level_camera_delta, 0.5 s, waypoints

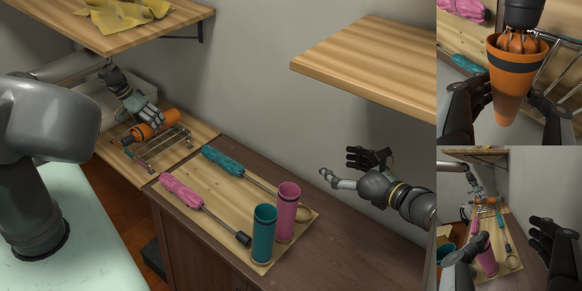R 285 602 625, -50 24 83, 85 -3 52, 70, tips 0 -45 145, 23 43 146, 0 42 146, -23 42 147. L -254 772 1019, 49 87 -7, -73 46 51, 50, tips 0 34 144, 23 -31 146, 0 -34 146, -23 -35 147. Base. Camera 901, -1 65 76, 100 2 0

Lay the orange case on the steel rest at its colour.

R501500499500500500499t500500500i500500500m500500500 L417515555532513519486t500472491i500514497m500518496r500519496 B500500500
